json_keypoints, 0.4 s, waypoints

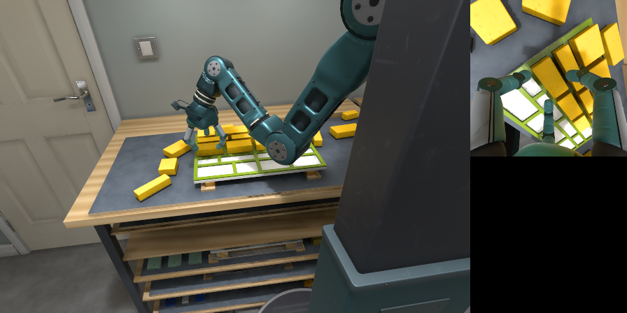R 386 306 984, 29 -2 -96, 44 -88 15, 67, tips 0 -42 152, 36 21 152, -36 21 153. Base. Camera -350 282 1404, 83 -7 -55, -12 -99 -5
{"arm": {"points": [351.5, 307.9, 1099.0, 366.8, 343.9, 977.6, 405.0, 267.3, 990.5], "thumb": [0.0, -41.6, 152.3], "index": [36.4, 21.0, 152.1], "middle": [-35.7, 20.6, 152.5]}, "base": [0.0, 0.0, 0.000]}

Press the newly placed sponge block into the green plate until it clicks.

{"arm": {"points": [384.1, 301.2, 1093.6, 398.9, 338.1, 972.4, 437.1, 261.2, 984.7], "thumb": [0.0, -42.2, 152.2], "index": [36.2, 20.7, 152.0], "middle": [-35.8, 21.1, 152.6]}, "base": [0.0, 0.0, -0.001]}
